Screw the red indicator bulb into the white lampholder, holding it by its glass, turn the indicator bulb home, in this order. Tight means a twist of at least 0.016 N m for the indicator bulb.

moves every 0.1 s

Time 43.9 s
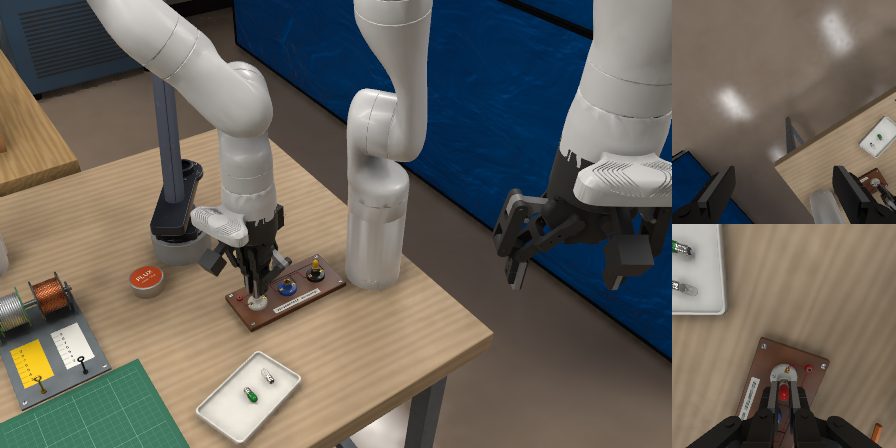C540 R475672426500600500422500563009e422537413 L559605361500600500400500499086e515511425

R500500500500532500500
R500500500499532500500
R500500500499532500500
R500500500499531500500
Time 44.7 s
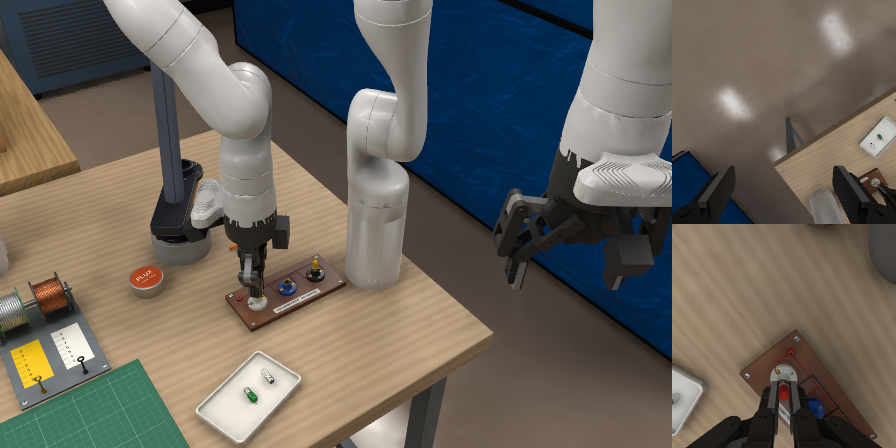C540 R476672426500600501510499599009e423534425 L559605361500600500400500499086e515511425

R500500500499533500500
R500500500499533500500
R500500500499533500500
R500500500500533500500
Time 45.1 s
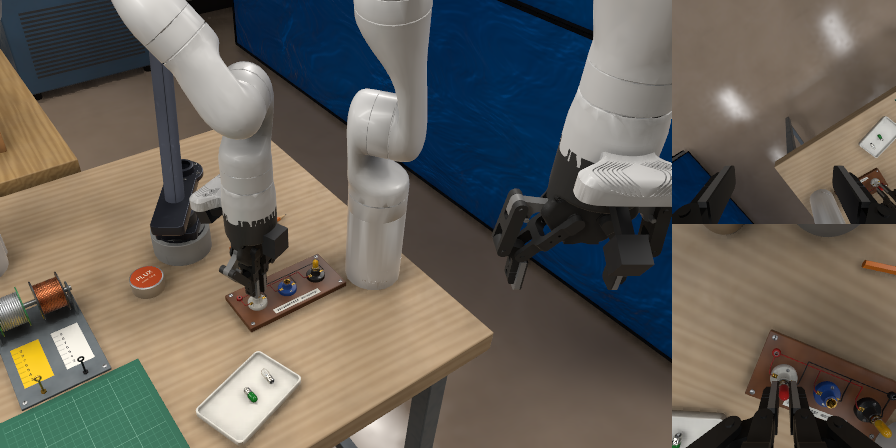C540 R476672426500600500558500581009e424533431 L559605361500600500400500499086e515511425

R500500500500533501500
R500500500499532501500
R499500500499532500500
R499500500500533500500
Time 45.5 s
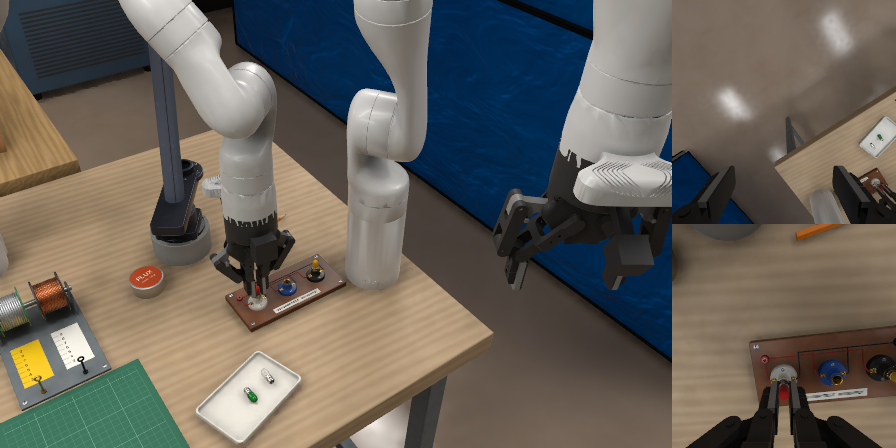C540 R475672426500600500590500543009e425533437 L559605361500600500400500499086e515511425

R500500500500533501500
R500500500499532501500
R500500500499531500500
R499500500500532500500
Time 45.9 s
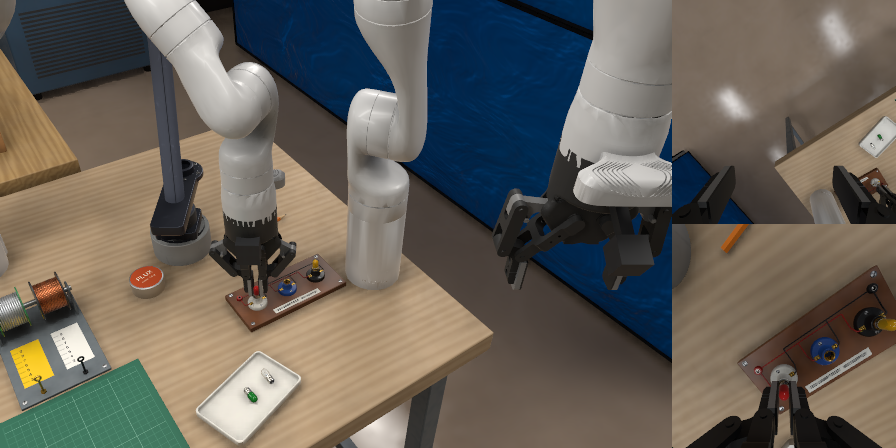C540 R476672426500600500600500494009e426534443 L559605361500600500400500499086e515511425

R500500500500532501500
R500500500500531501500
R500500500499531500500
R499500500499532500500
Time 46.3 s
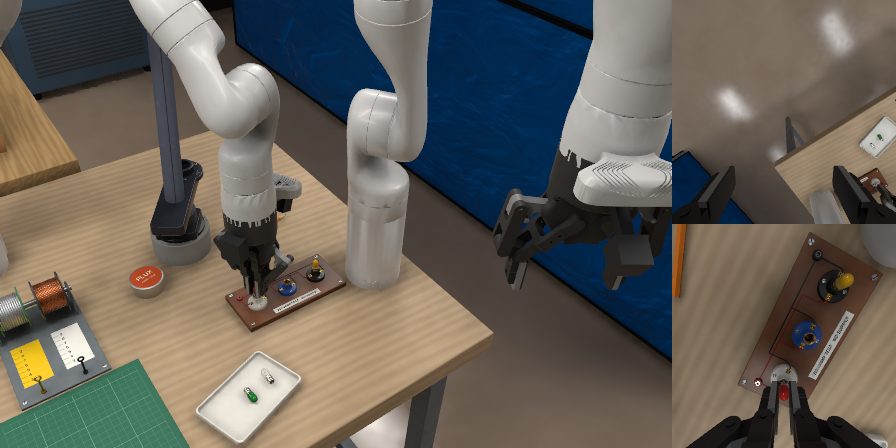C540 R476672426500600500585500447009e427535449 L559605361500600500400500499086e515511425

R500500500500532501500
R500500500500532501500
R500500500500531500500e504505517
R499500500500531500500
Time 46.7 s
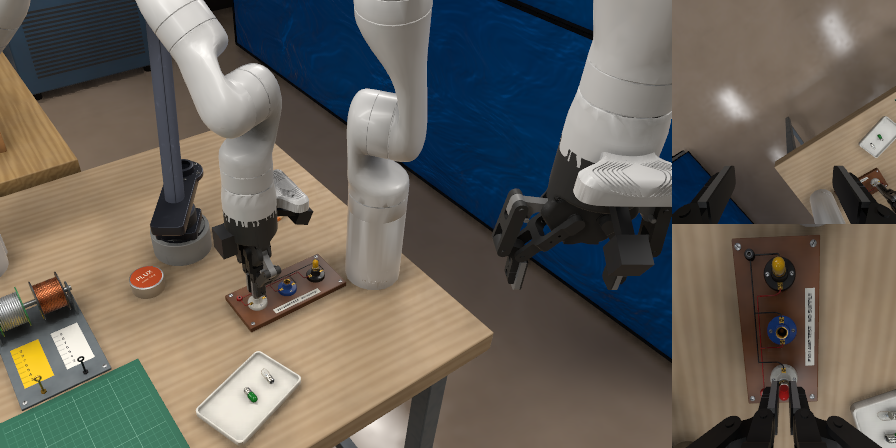C540 R476672426500600500550500413009e429537455 L559605361500600500400500499086e515511425

R500500500500531500500
R500500500500530501500
R500500500500530501500
R499500500500531500500
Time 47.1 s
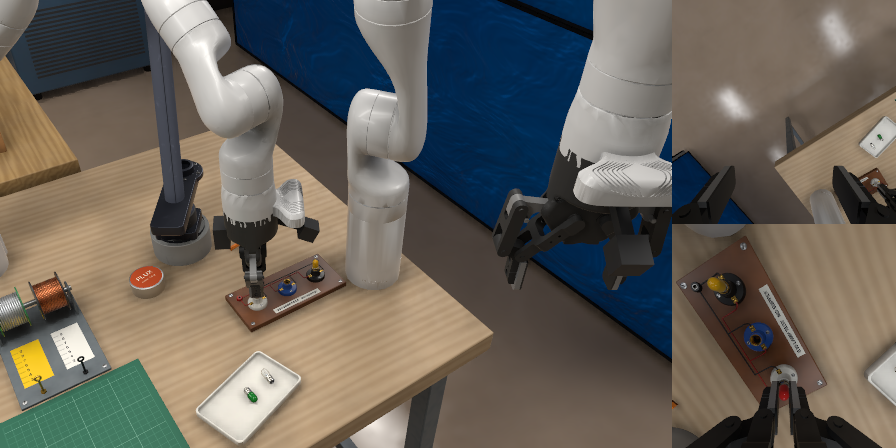C540 R476672426500600500504500400009e430539461 L559605361500600500400500499086e515511425

R499500500499531500500
R500500500500530501500
R500500500500530501500
R499500500500525500511
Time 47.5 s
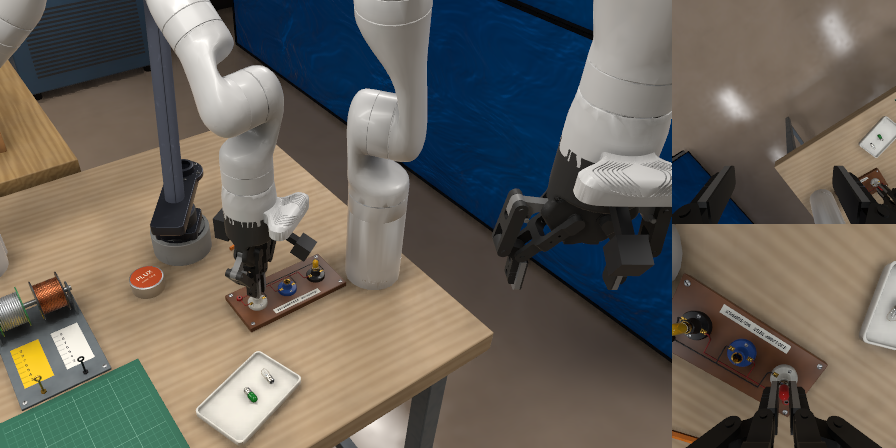C540 R476672426499600500458500409009e432542467 L559605361500600500400500499086e515511425

R499500500500513500500
hold
hold
hold
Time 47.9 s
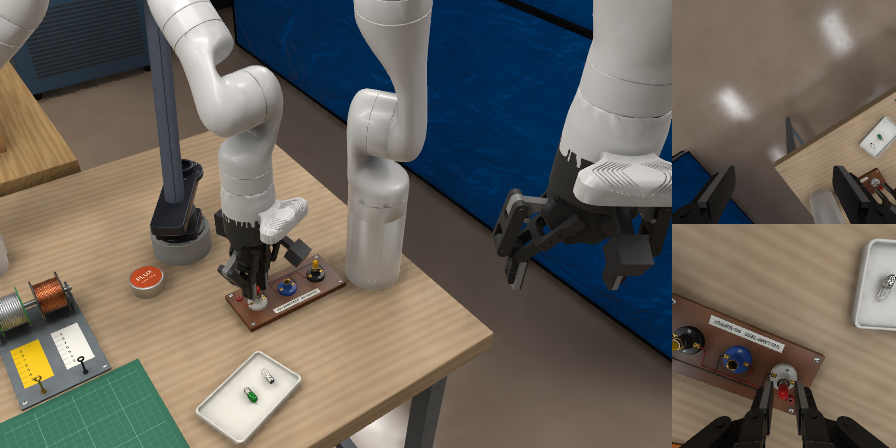C540 R475672426500600500448500415020e432543468 L559605361500600500400500499086e515511425

hold
R500500500500495500500
R500500500500483500500e497494489
R501500500500473500500
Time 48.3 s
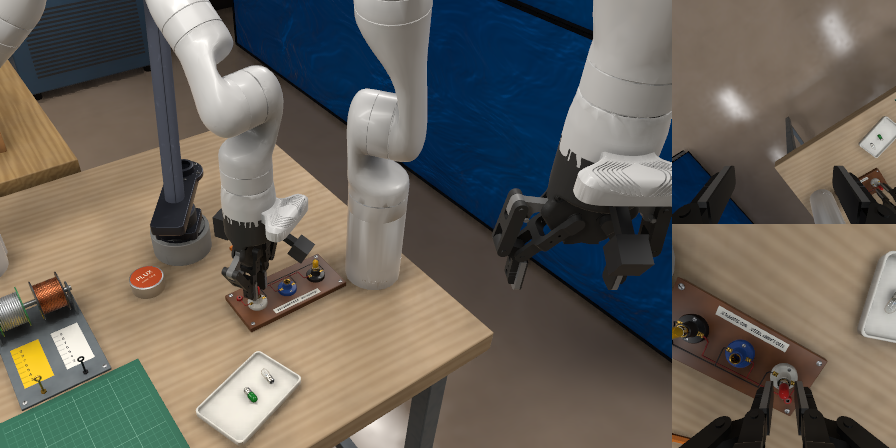C540 R475673426499600500463500407020e431542466 L559605361500600500400500499086e515511425

R501499499500470500500
R500499500500469500500
R500500499500469499500
R500500501500469500500
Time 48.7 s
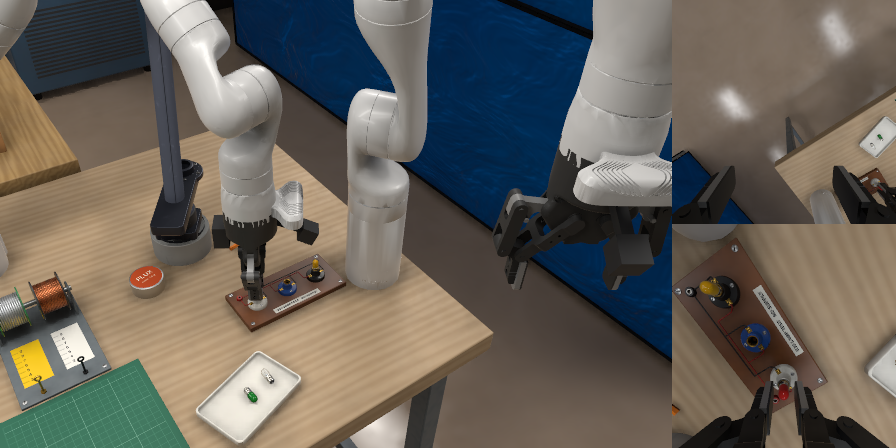C540 R475673426500600500510500401020e430538460 L559605361500600500400500499086e515510425

R500500500500469500500
R500499500500469500500
R500500500500469500500
R501500501500469500500
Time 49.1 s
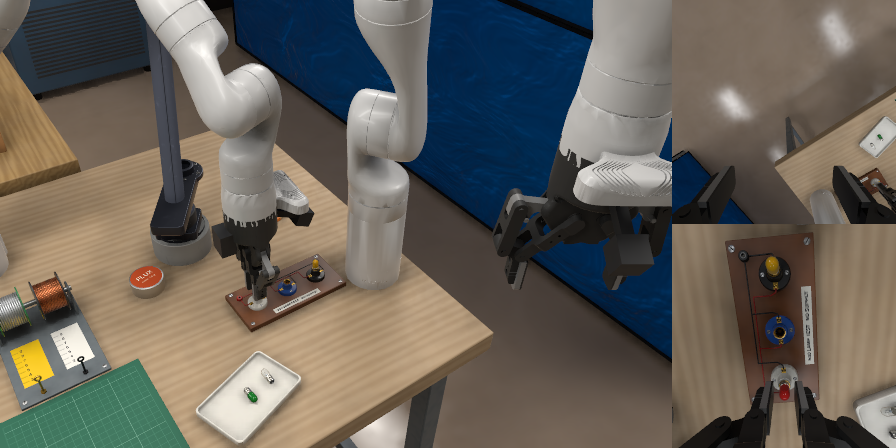C540 R475673426500600500556500417020e428536454 L559605361500600500400500499086e515510425

R500500500500469500500
R500499500500468500500
R500500500500468500500
R500500500500468500500
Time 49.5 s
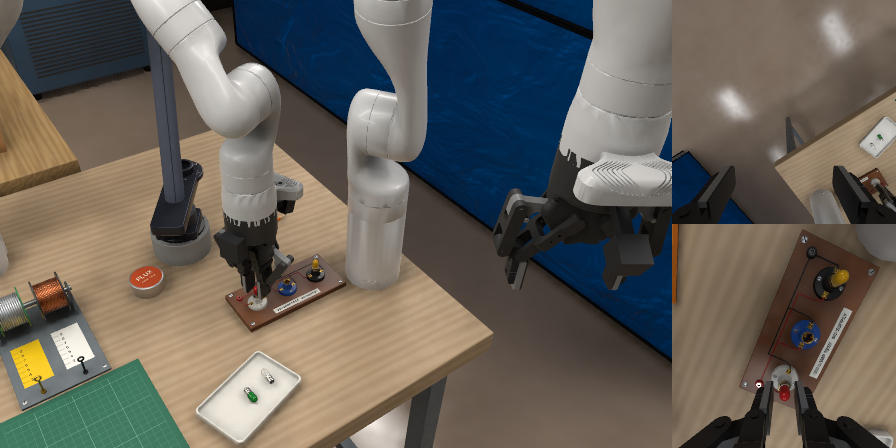C540 R475673426499600500588500453020e427535448 L559605361500600500400500499086e515510425

R500499499500468500500
R500499500501468500500
R500500500501468500500
R500500500500468500500
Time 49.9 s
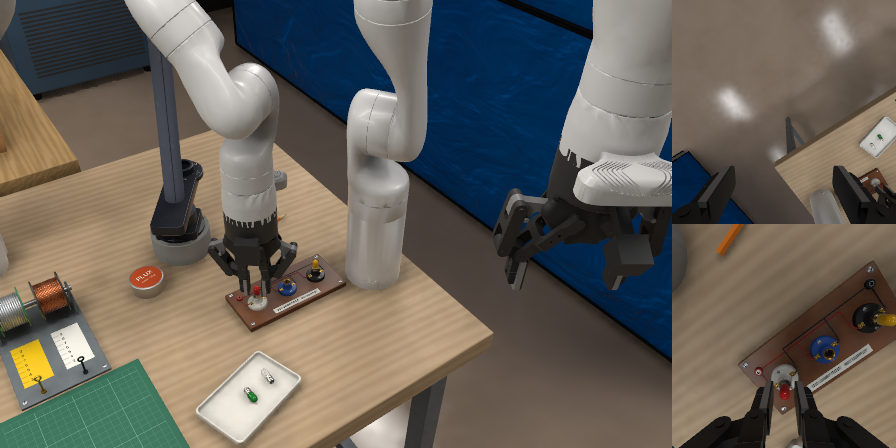C540 R475672426499600500600501502020e426534442 L559605361500600500400500499086e515510425

R500500500500469499500
R500500500500468499500
R500500500500467500500
R500500501500467500500
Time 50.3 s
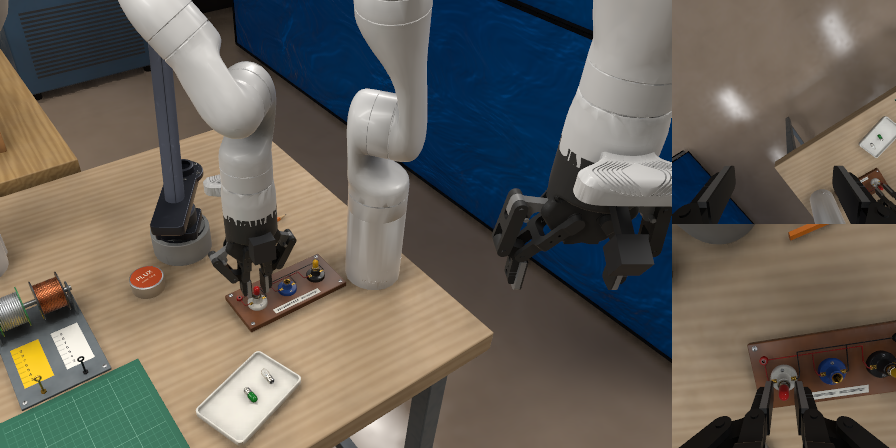C540 R476672426500600500587500550020e425533436 L559605361500600500400500499086e515510425

R500500499500468500500
R499500500501467500500
R500500500501467500500
R500501500500467500500
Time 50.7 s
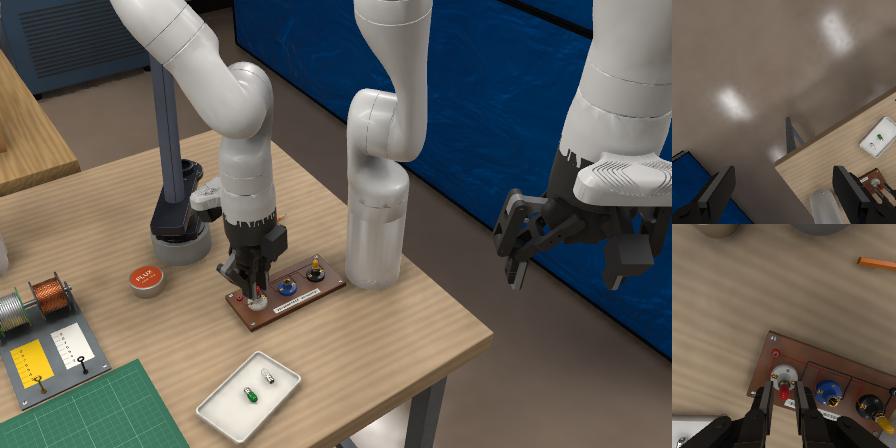C540 R475672426500600500551500586020e424533429 L559605361500600500400500499086e515510425

R500500500500467500500
R500500500500467500500
R500500500500468500500
R500500500500468500500
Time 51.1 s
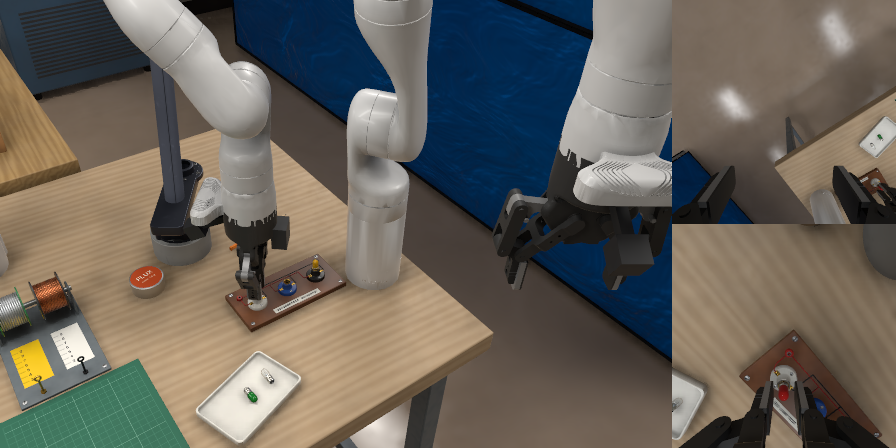C540 R475672426500600500503500600020e423534424 L559605361500600500400500499086e515510425

R500500500500468500500
R500500500501468500500
R500500500501468500500
R500500499500468500500
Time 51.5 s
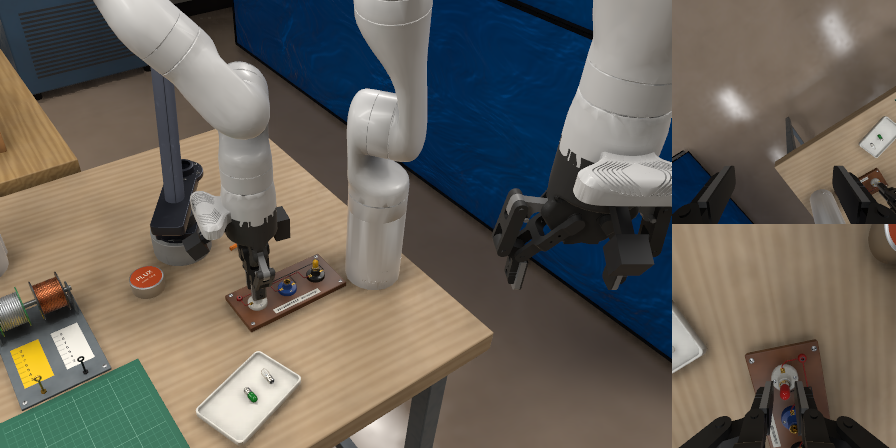C540 R475672426500600500454500589020e422535417 L559605361500600500400500499086e515510425

R500501501500468500500
R500500500500468500500
R500500500500468500500
R500500500500468500500
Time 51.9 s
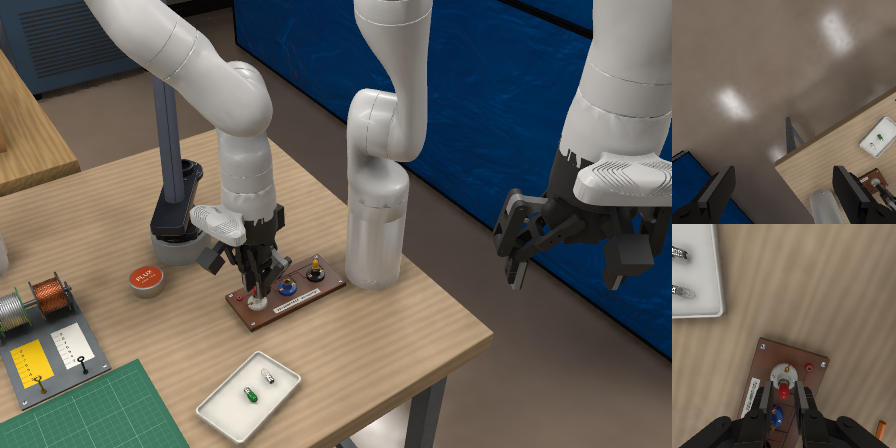C540 R475672426500600500417500556020e421537411 L559605361500600500400500499086e515510425

R499501499500469501500
R500500500501469500500
R500500501501469500500e498510478
R499501500500467500500e499518467
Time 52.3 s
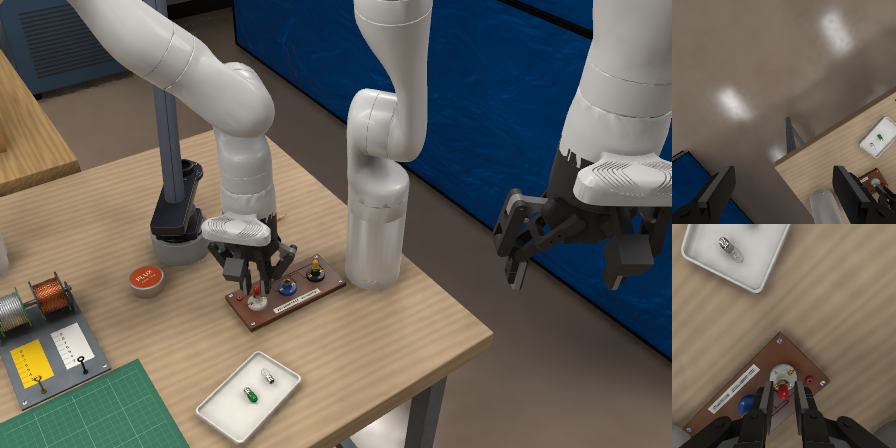C540 R475672426500600500401500510020e421540403 L559605361500600500400500499086e515510425

R500501500500463500500e499527458
R501500499500463500500e499532458
R501500500500477500500e500522474
Re501509492
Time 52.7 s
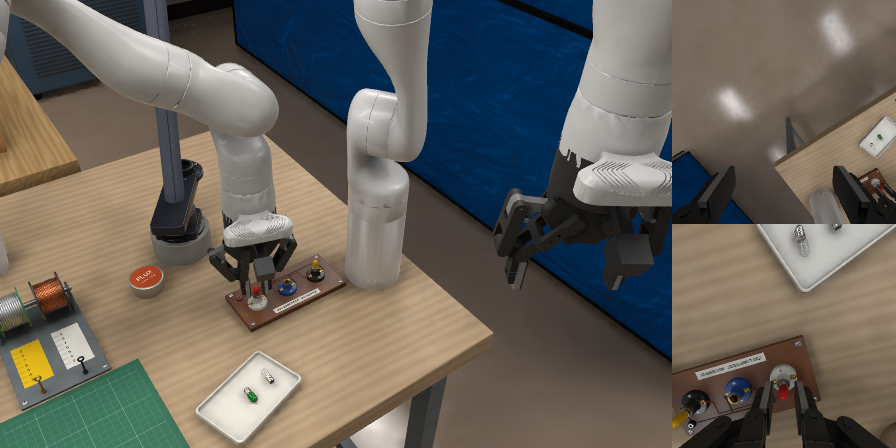C540 R475672426500600500405500468020e420551388 L559605361500600500400500499086e515510425

hold
R500500500500500500500
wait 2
R500500500500500500487
hold
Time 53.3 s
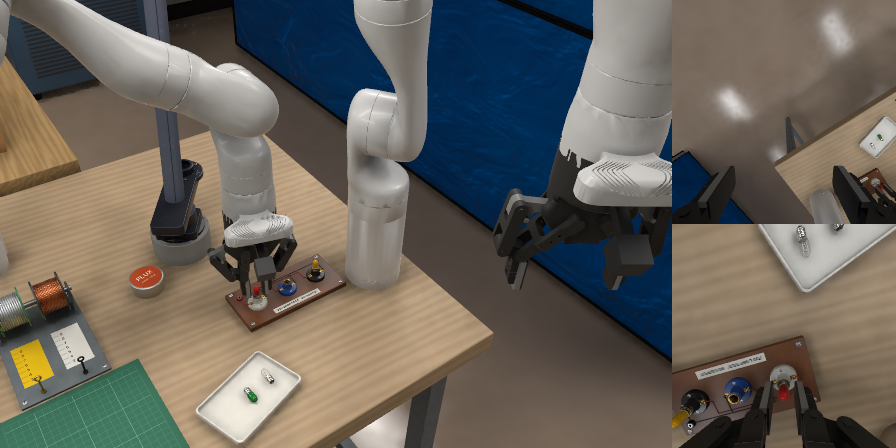C540 R475672426500600500405500468020e420552388 L559605361500600500400500499086e515511425

hold
hold
R500500501500503500500
R499501501500518500497e501484520
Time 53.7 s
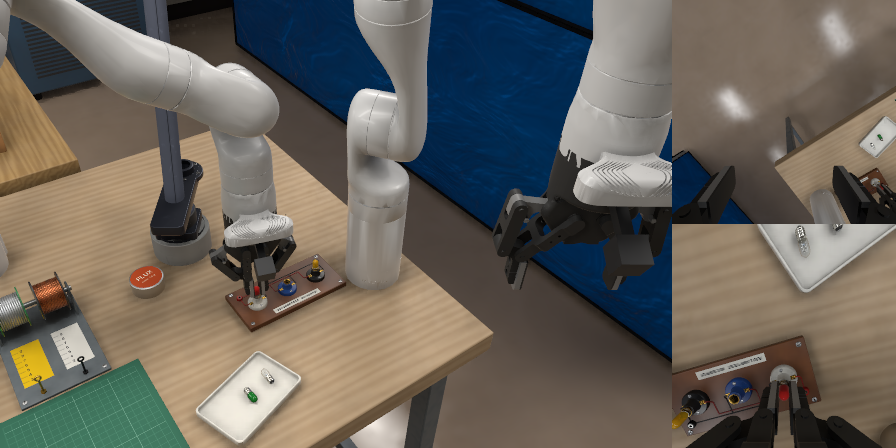C540 R475672426500600500405500470009e420552388 L559605361500600500400500499086e515511425

R499501501500534501500e502470539
R499501501500538500500e503471544
R499501501500535500500e502477540
R500500500500532500500e502485530
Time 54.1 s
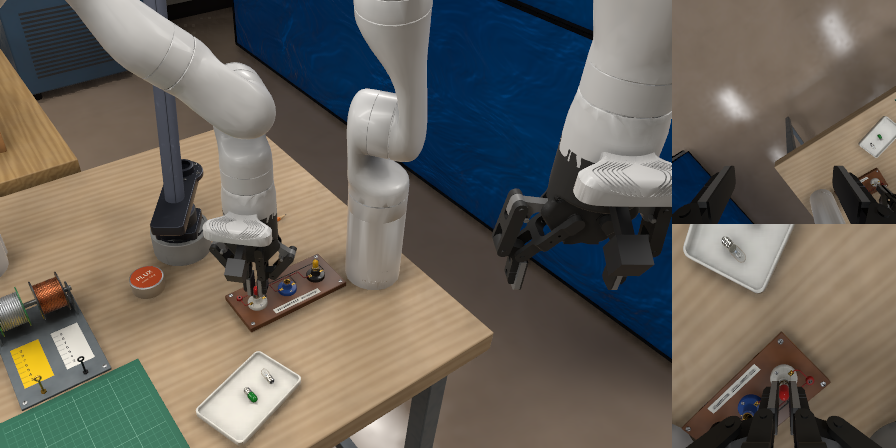C540 R475672426500600501402500522009e421540405 L559605361500600500400500499086e515511425

R500500500499531500500e502492520
R500500500499531500500e502494516
R500500500499531500500e502495515
R500500500499531500500e501495514
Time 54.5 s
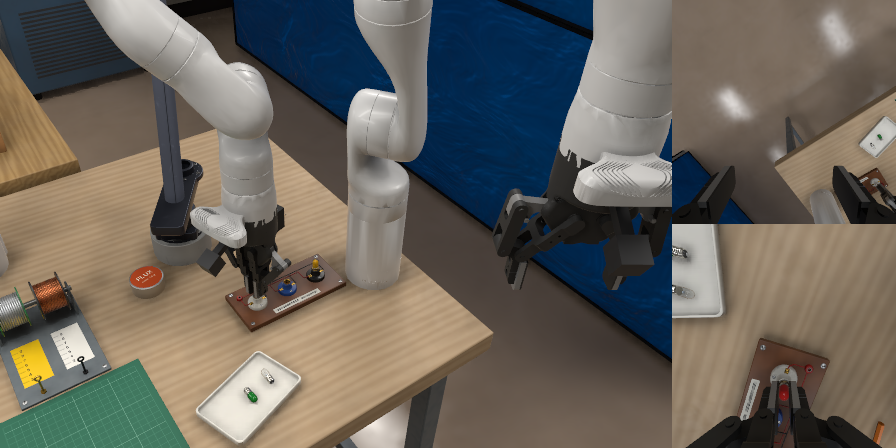C540 R475672426499600500424499565009e422537412 L559605361500600500400500499086e515511425

R500500500500531500500e501495514
R500500500500532500500e501496515
R500500500499532500500e502496515
R500500500499532500500
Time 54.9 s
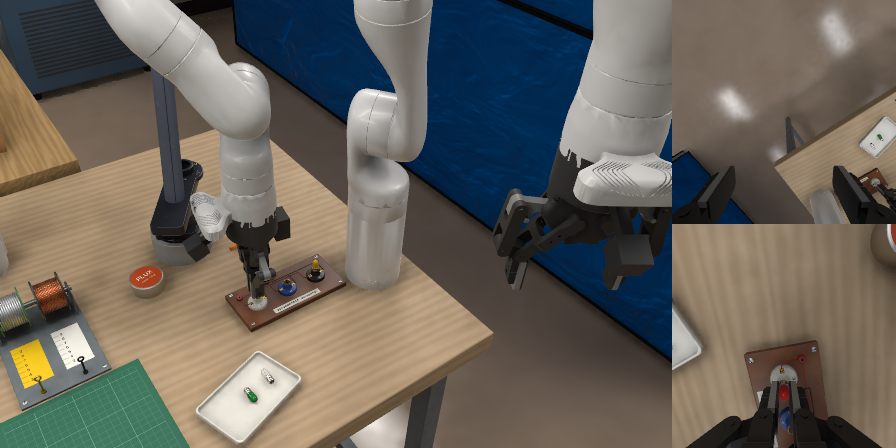C540 R475672426500600500464500593009e422535418 L559605361500600500400500499086e515511425

R500500500499532500500
R500500500499532500500
R500500500500532500500
R500500500500532500500
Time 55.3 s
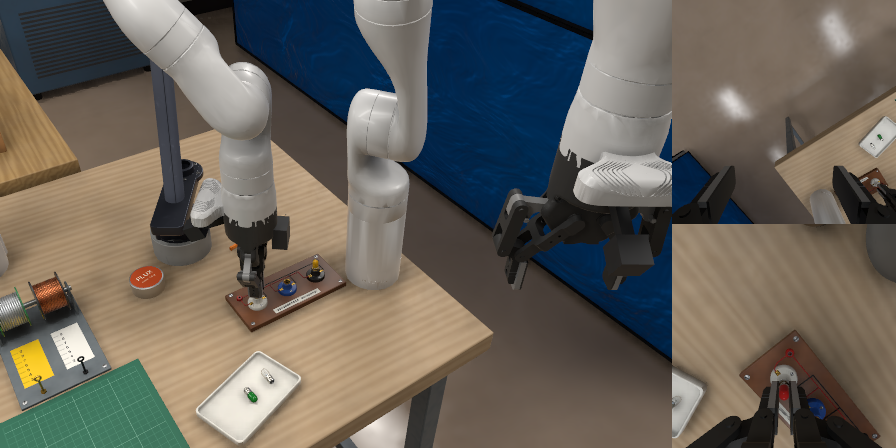C540 R475672426500600501513500599009e423534424 L559605361500600500400500499086e515511425

R500500500499533500500
R500500500499533500500
R500500500499533500500
R500500500499533500500
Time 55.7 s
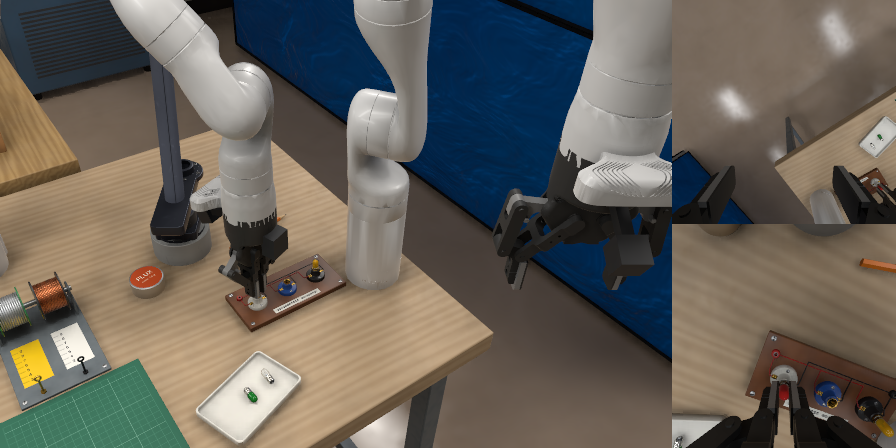C540 R475672426500600500560500580009e424533430 L559605361500600500400500499086e515511425

R500500500500533500500
R500500500500532500500
R500500500499532501500
R500500500499533501500
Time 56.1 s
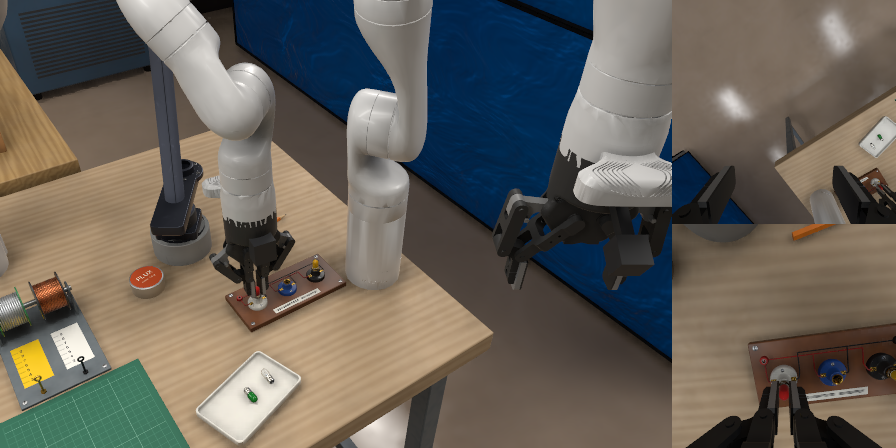C540 R475672426500600500591500541009e425533436 L559605361500600500400500499086e515511425

R500500500500533500500
R500500500500532500500
R500500500499532501500
R500500500499532501500
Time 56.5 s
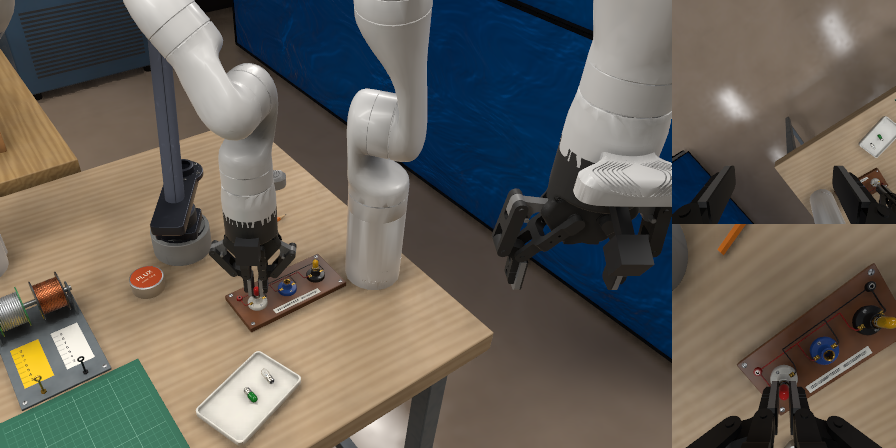C540 R476672426500600500600500491009e426534442 L559605361500600500400500499086e515511425

R499500500500532500500
R499500499500532500500
R499500500500532501500
R499500500500532501500
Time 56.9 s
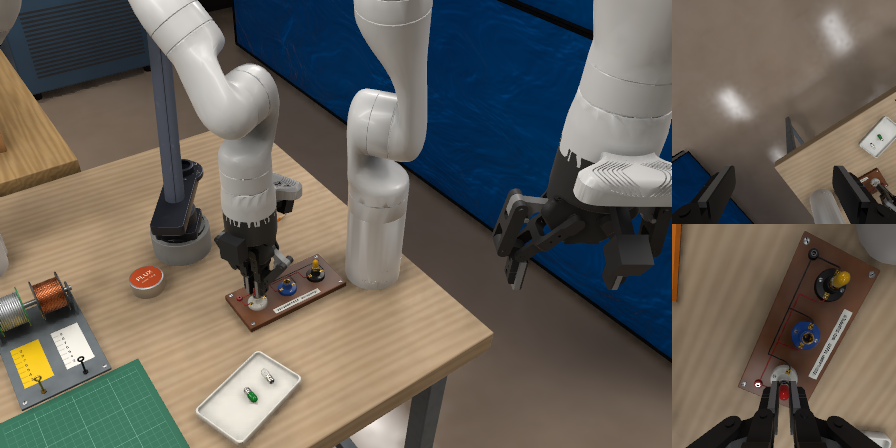C540 R476673426500600500583500444009e427535448 L559605361500600500400500499086e515511425

R499500500499532501500
R499500500499531501500
R499500500500531500500
R499500500500531500500
